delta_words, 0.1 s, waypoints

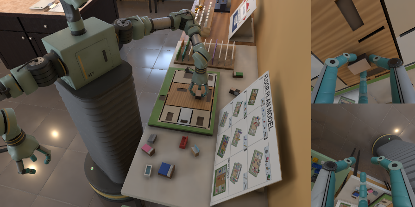R -494 718 444, 1 100 0, 25 0 97, 43, tips 0 -29 147, 26 15 147, -26 15 147. L 180 882 960, 0 100 -2, 26 2 96, 36, tips 0 24 146, 24 -13 146, -23 -13 146. Base. Camera 928, -5 70 71, 100 8 0

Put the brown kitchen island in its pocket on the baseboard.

R right 0 tipaway 0 open 1t500500500i500500500m500500500 L up 1 open 5t500504500i501498500m498498500 B501499500
